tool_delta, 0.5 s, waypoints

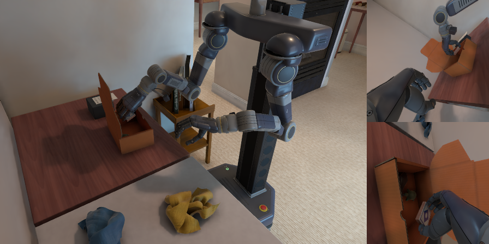R -257 650 1017, -45 84 32, -53 4 -85, 49, tips 15 15 124, 21 81 126, 4 77 126, -12 73 122, -27 75 109. L 2 594 768, -65 75 -13, 74 60 -31, 32, tips 15 -24 124, 21 -70 125, 4 -71 125, -12 -71 122, -28 -73 109. Base. Camera 748, 0 56 83, 100 0 0

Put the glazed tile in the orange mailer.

R510501551517501523485t501512498i500493500m500494499r500500500l500500500 L500500500500500500501t500500500i500500500m500500500r500499500l500500500 B500500500
